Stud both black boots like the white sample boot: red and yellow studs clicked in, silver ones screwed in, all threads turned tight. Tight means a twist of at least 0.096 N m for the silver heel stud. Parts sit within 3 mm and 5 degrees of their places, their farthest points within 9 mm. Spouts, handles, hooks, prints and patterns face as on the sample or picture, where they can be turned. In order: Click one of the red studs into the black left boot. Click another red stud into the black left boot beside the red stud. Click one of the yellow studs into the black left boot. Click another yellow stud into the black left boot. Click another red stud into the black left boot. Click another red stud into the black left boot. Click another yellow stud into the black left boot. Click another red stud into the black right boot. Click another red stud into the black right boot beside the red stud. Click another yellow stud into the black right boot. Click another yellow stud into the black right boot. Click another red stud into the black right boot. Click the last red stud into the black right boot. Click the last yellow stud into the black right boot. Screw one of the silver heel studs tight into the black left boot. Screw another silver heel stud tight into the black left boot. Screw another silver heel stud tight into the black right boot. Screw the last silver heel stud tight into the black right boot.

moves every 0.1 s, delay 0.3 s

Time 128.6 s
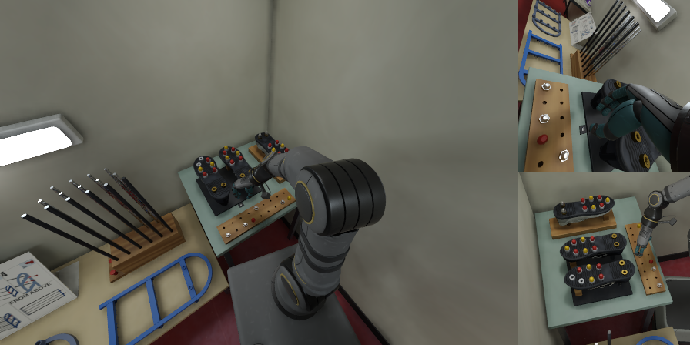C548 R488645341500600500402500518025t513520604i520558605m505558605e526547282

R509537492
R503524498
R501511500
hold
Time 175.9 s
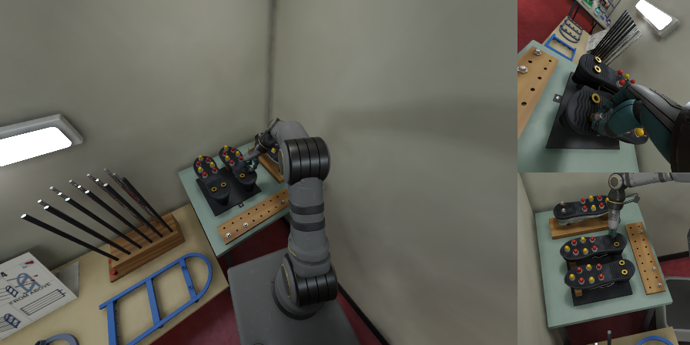C548 R491638377500600500401500511005t512527604i513551605m506537554e522556305

R500500499501556500500
R499500500501548500500
R498500500501541500500
R498501500500539500500e465503485
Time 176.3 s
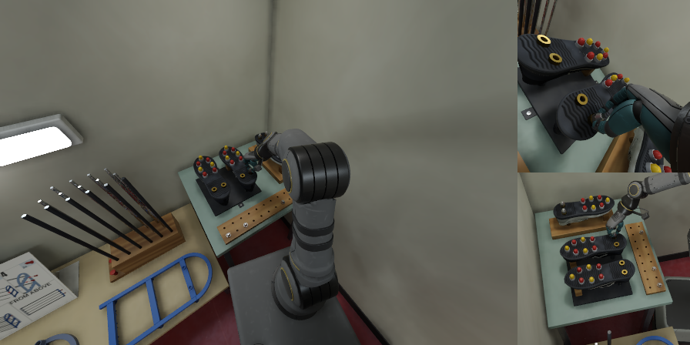C548 R491638377501600499437501578004t511528604i513552605m506538553e521550292

R498501500500540499500
R498500501500542499500
R499499501500545498500t504515494i503482493
R499499501501553498500
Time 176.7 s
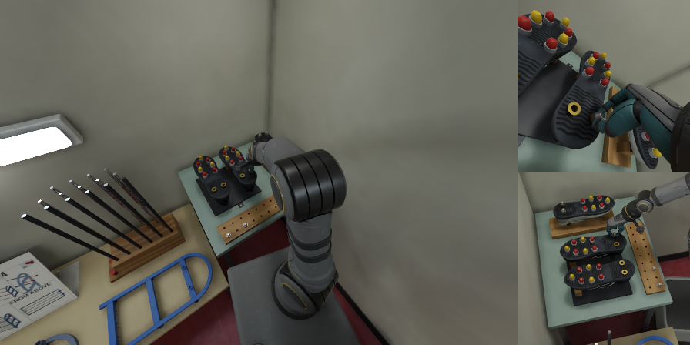C548 R491639377499600499484501599004t512529604i513553605m506538553e512550286

R499499501501561498500
R498499501501566498500
R498499501500567499500
R498499501499567499500
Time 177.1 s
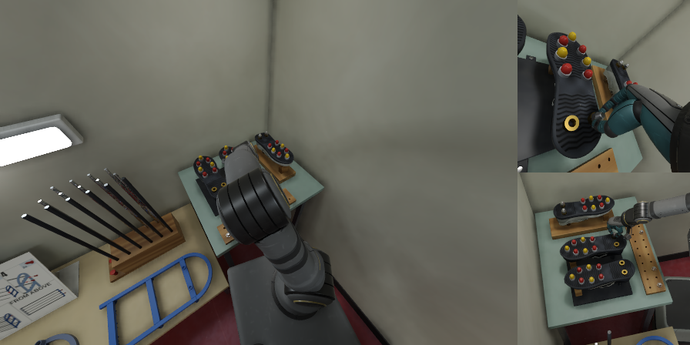C548 R491638377499600499541501591005t513527604i513552605m506538553e490560281

R499499501499567499500
R499500501499568499500
R499500501499568499500
R499500501499568499500
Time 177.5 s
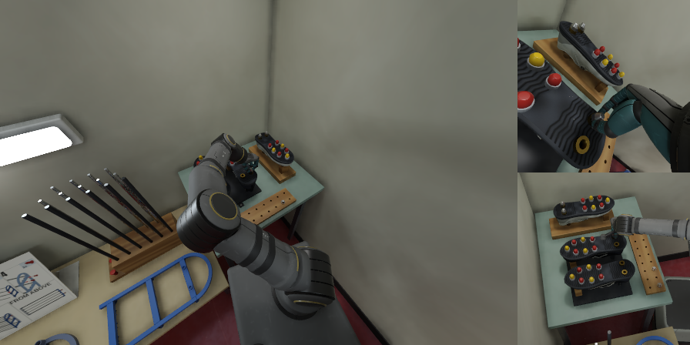C548 R491638377499600501594501534005t513527604i513552605m506538553e477577291

R500499501499560500500t503511497i502489497
R500499500499540500500t501502499i501497499
Rt500499500i500500499
R500500500t501498500i500501500
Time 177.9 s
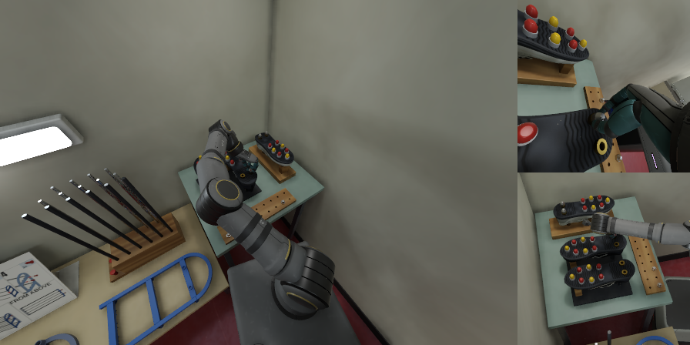C548 R491638377500600501589501454005t512528604i513552605m506538553e482589311

R500500500499501500500t501498500i500501500
R500499500t501497500i500502500
R500498500499493500500t500498500
R500498500500473500500
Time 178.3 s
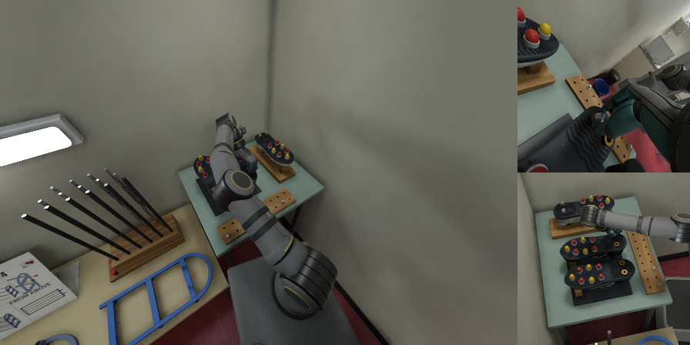C548 R491638377500600501575501434008t512525604i513554605m506538553e485591315

R500499500500451500500t500499500i500501500m500499503e473483458
R500499499500437500500t500498500m500499506
R501499499500432499500i500501500
R501499500500432499500
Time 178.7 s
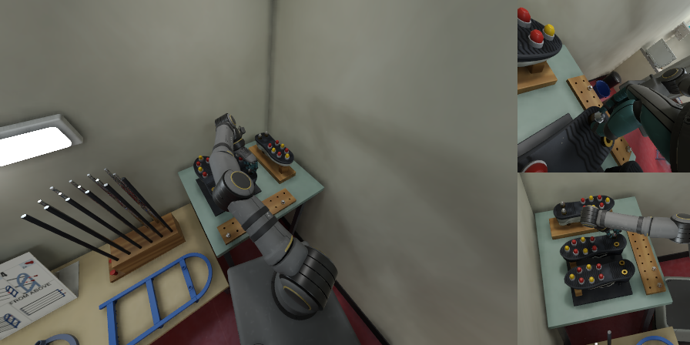C548 R491638377500600500584501446011t513523604i513556605m506538553e481588309

R501499500500432499500
R501499500500432499500t500500501m499500502
R501499500501431499500
R501500500501431500500
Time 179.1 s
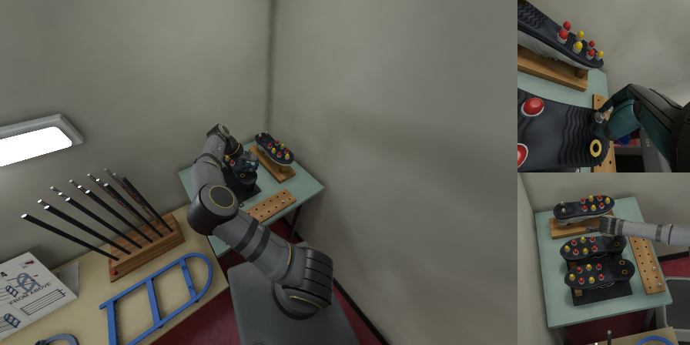C548 R491638377499600500597501522013t512522604i513557605m506537558e477576290

R500501500500434500500m500500502
R500501500500443500500
R500500501500451500500
R500500501500456501500m500500501
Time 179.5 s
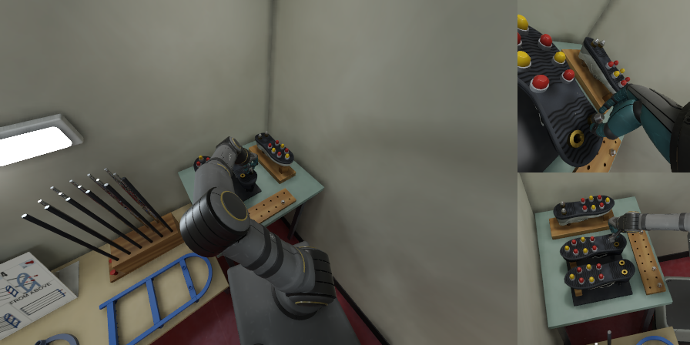C548 R491638377500600500550500587013t512522605i513557605m505537560e492559281

R501498501500459501500m500500501
R501497501501462501500
R501497501501463500500
R501499501500461500500
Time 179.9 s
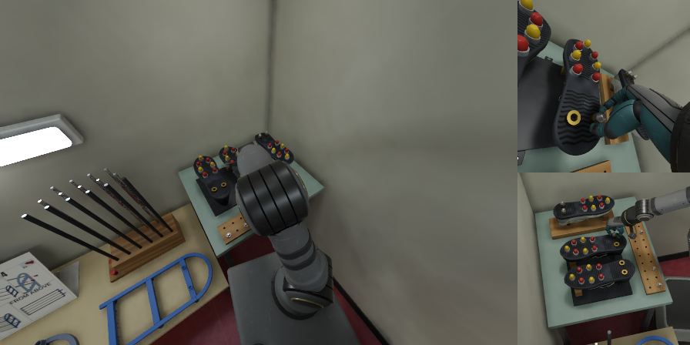C548 R491639376500600499491501600013t512522605i513557605m505537562e513550287

R500499501500453500500
R499499501500446501500e507510527
R499499501500439501500
R500500501500435501500
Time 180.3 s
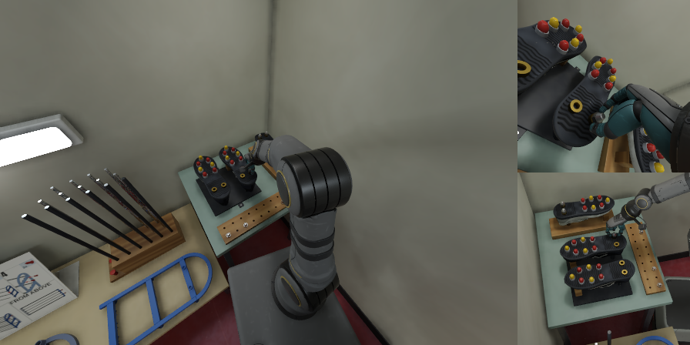C548 R491638377501600500448501586013t512522605i513557605m505537562e522550292

R501500501500432501500
R501501501499432501500
R501501500499432500500
R501501500499432500500
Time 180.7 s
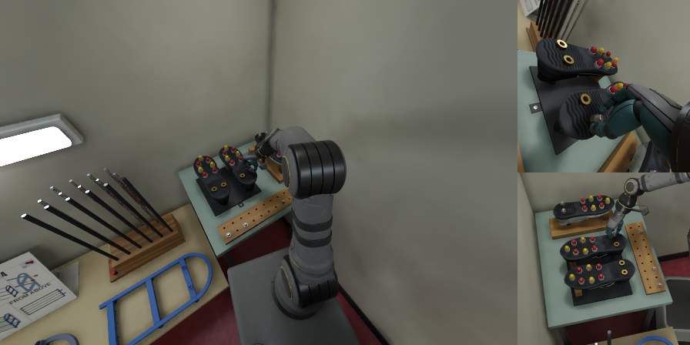C548 R491638377501600500405500530013t512522605i513557605m505537562e523556305

R501501499500432500500
R501500500500433500500
R500500500500433500500
R500500500500437499500t500503500i499498500
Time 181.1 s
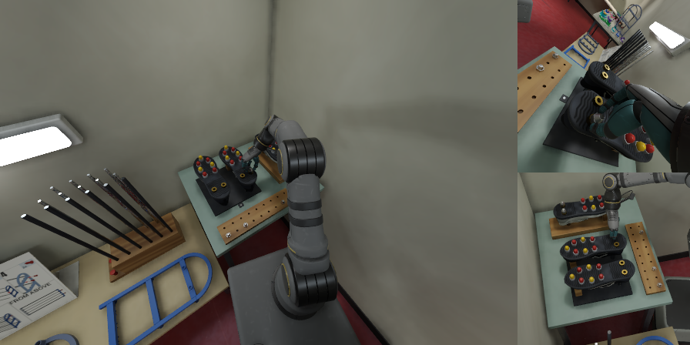C548 R491638377500600500413500450013t512522605i513557605m505537562e521569320

R500500500499455499500t500506500i500496500
hold
R500499500500493500500t500505500i500495500
Rt500500499i500496500
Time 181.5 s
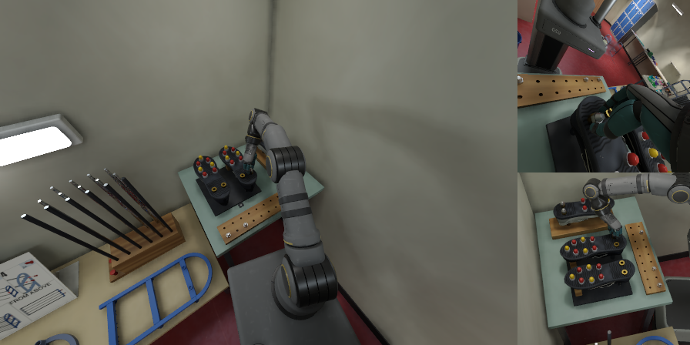C548 R491638377500600500474500403011t513523605i513557605m505537562e514583328

Rt500504499i500498500
Rt501512496i502491497m500500499
Rt502519494i503485494m500500497
R501499500500504500500t503524491i504479491
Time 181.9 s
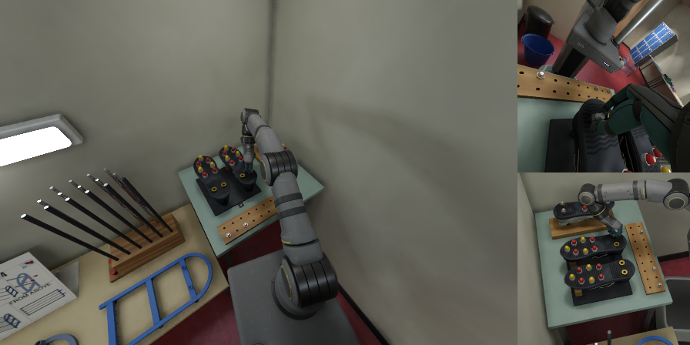C548 R491638377500600500487500401007t513525605i513553606m505537562e514584329

R501499500500522500500t504533483i505470484m500500497
R501499500500543500500t504535481i506469482m500500497e515474489
R500499500500559500500t505535481i507468482
R500499499500565501500i506468481m500500497
R500499499500566501500
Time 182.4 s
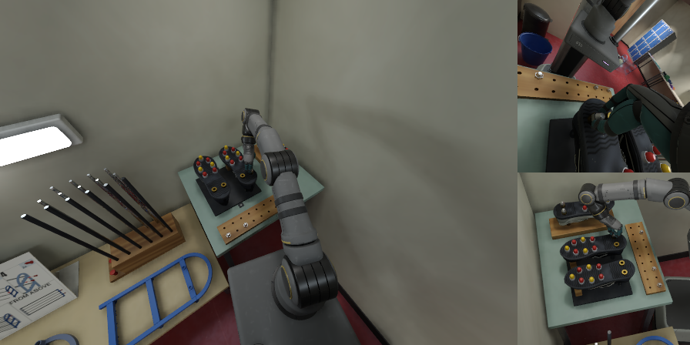C548 R491638377500600500473500404004t512528604i513552605m505537559e516581327

R500499499500566501500
R500499500500566500500i506469482m500500498
R499499500500566500500
R499499500500565500500
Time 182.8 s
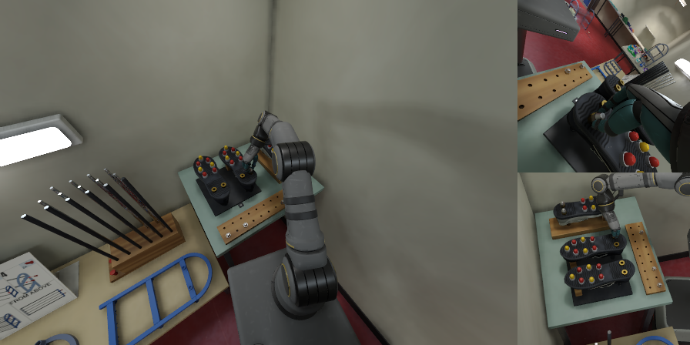C548 R491638377500600500414500449004t511528604i514551605m505537556e522566317

R499499500500565500500t507536480m500501498
R500500500500565500500
R500500499500564500500
R500500500501556500500
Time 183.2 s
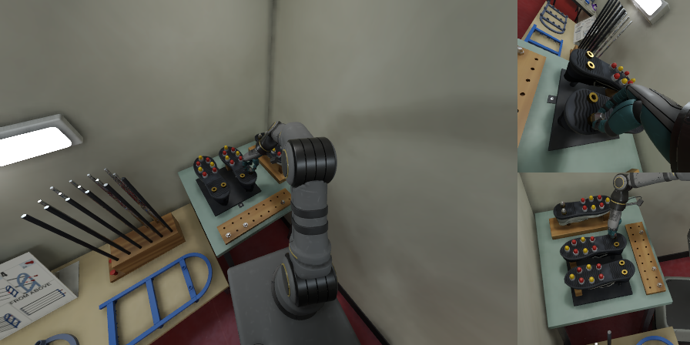C548 R491638377500600500403500526004t511528604i514551605m505537554e523554302

R499500500501547500500
R499500500501540500500
R499500500500537500500t509535481
R499500500500537499500e461505485
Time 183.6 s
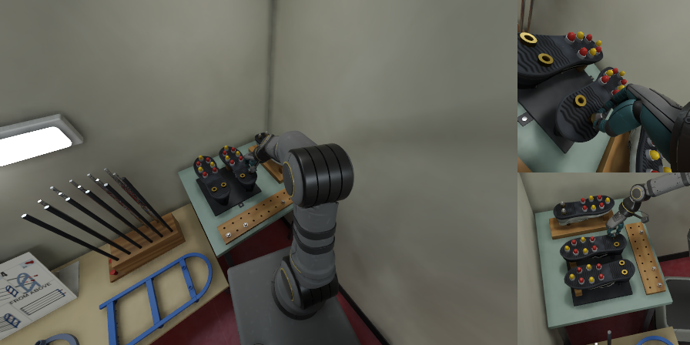C548 R491639377500600499440501580004t510529604i513552605m505538553e522550293

R499500501500538499500
R499500501500540498500
R500500501500548498500
R499499501500557498500
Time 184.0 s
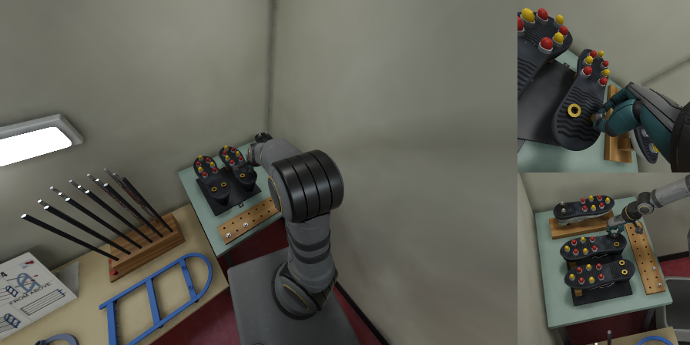C548 R491639376498600499490501599004t511529604i513552605m505538553e510551286

R499499501500564498500
R499499501500563498500
R499499501500553498500
R499499501500542498500
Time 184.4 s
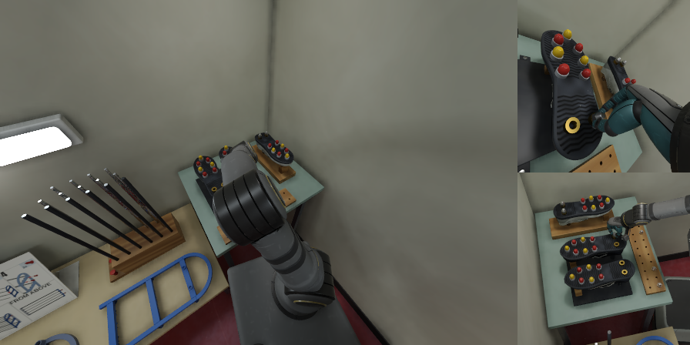C548 R491639377498600499547501588004t512528604i513552605m505538552e489561282

R499499501500534498500
R500499500499531499500
R500499500499530499500
R500499500499531500500t512535481
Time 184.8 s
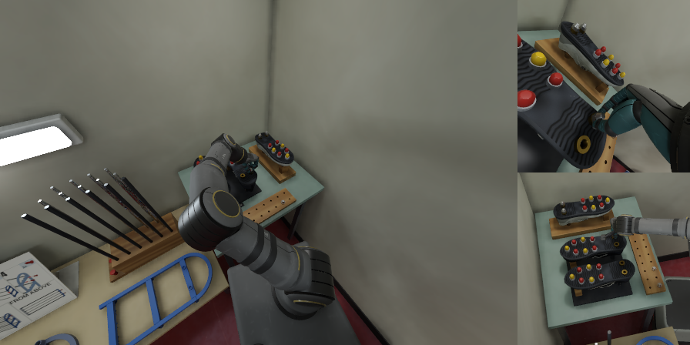C548 R491638377499600501588501548004t511528604i513552605m505538552e479571286

R500499500499531500500
R500499499500531500500
R500499499500531500500
R500499499500529500500t516534481
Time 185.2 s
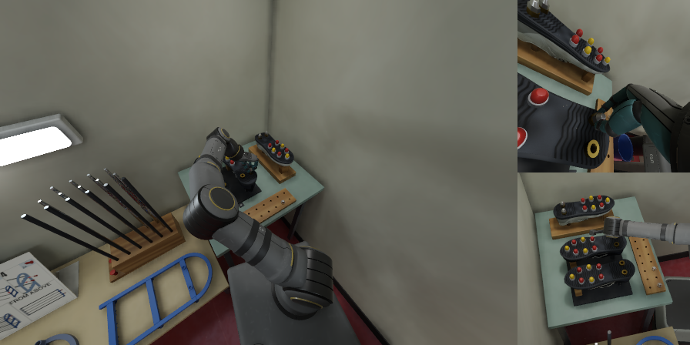C548 R491639377500600500600500508003t507529604i514552605m505538552e477580296

R500499499499523500500
R500499499499517500500
R500499499500513500500t518534480i505469482
R500499499500498500500
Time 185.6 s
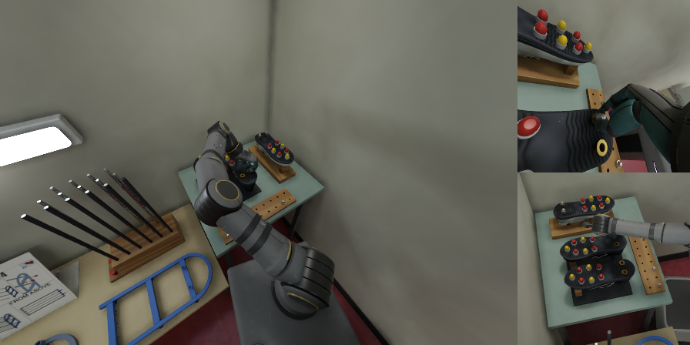C548 R491639377500600501596500472002t506530603i515551605m505538552e479586305

R500499499
Rt521535479
hold
hold
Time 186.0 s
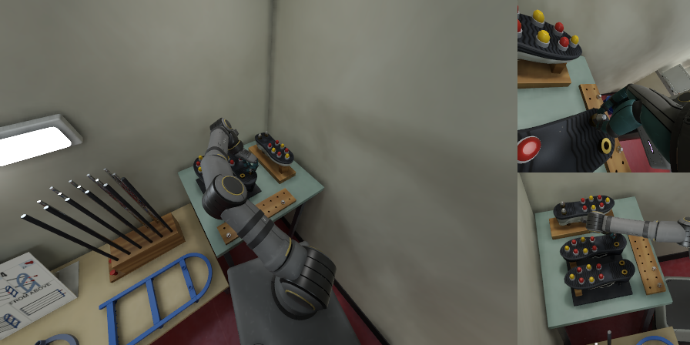C548 R491639377501600500593499464002t504530603i515551605m505538552e479586306

R500499499500499501500t517526488i503477488
Rt505508498i500493498
Rt500499500i500501500
Rt500499500
R500498499t501498500i500502500
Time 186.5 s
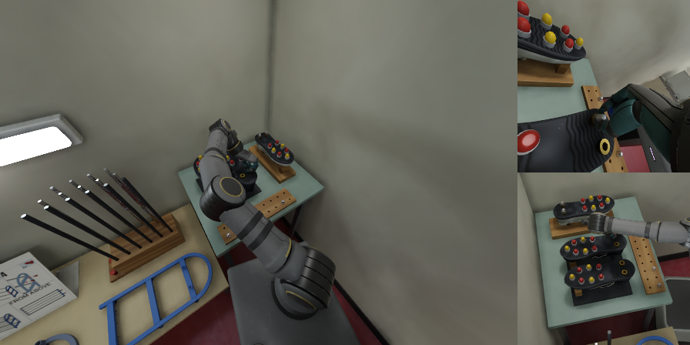C548 R491639377500600500595500467003t505529603i515551605m505538552e479586306

R500496500t501498500i500501500
R500487500t503493500i500504500m500499502
R501480500500497500500t503494501i499504500m500499504
R501481500500480500500t505495501i498506500m500500505
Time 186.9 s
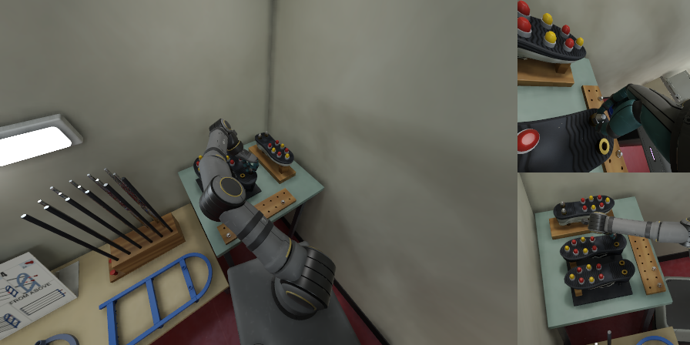C548 R491638377500600500595500467007t505527603i515555605m505538552e480586306

R501490500500460500500t505498501i498503500m500500505
R500497500500444500500i499499500m500500505
R501499500500439500500t503500500m500499504
R501500500500438500500m500500503
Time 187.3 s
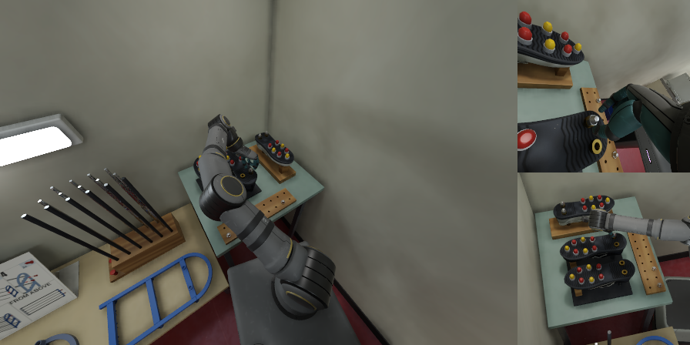C548 R491633377500600500598500479015t509521604i514560605m505537557e479581301

R501500500500438499500
R501500500500438499500m500500501
R500500500500438500500
R500500500500438500500
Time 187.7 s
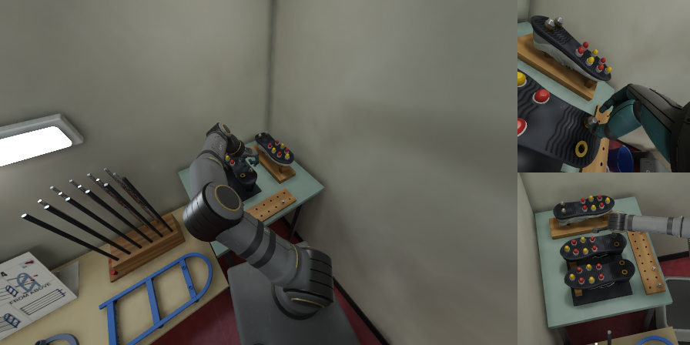C548 R491633377499600500587501548014t512521605i513558605m505537561e483567285

R500501500500440501500
R501500501500446500500
R501499502501452501500
R501498502501457500500
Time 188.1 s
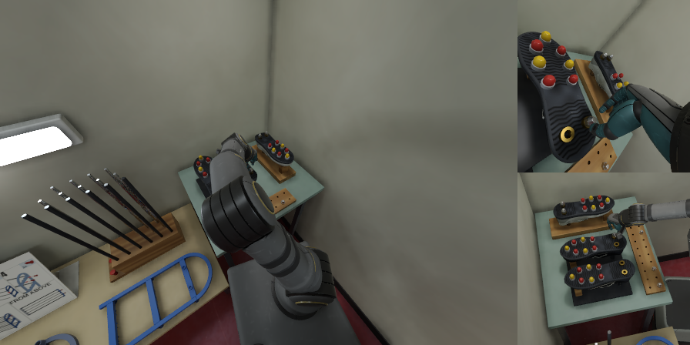C548 R491633377500600499531501595014t512521604i513558605m505536562e503553282

R501497501501459500500
R501498501500459500500
R500499501500457501500
R500499502500451501500
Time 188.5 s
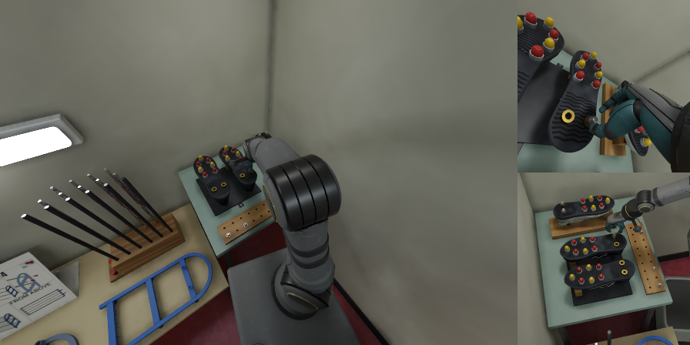C548 R491633377501600499474501597014t512521604i513558605m505536562e518549286

R500498500500447501500
R499492494500457501500
R499488485500472501500
R497492473500480500500
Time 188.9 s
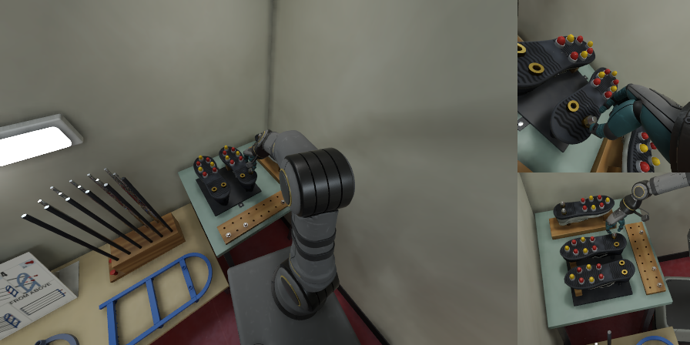C548 R491633377501600500429501570014t512521604i513558605m505536562e521551293

R497501465500481500500
R496512462500478500500
R497518463499477500500
R497522463499477500500
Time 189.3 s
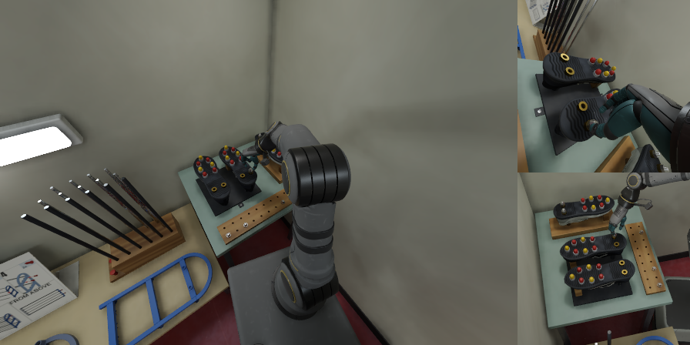C548 R490630371500600500408500539014t512521604i513558605m505536562e522550292

R497524464499477500500
R497525464500477500500
R496525465500477500500
R496525465500477500500
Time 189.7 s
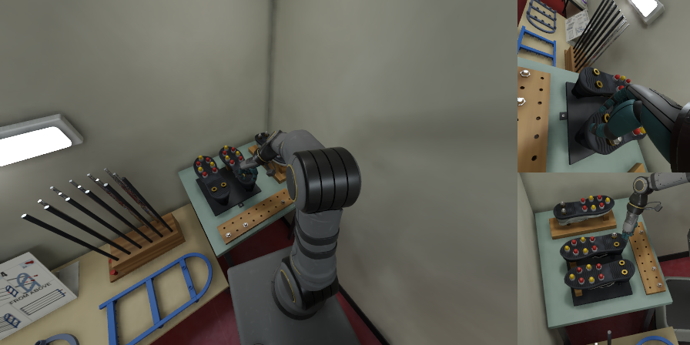C548 R489636358500600500401500513014t512521604i513558605m505536562e523549290

R496525466499477500500
R497526465499477500500
R497526466499477499500
R497526466500477500500
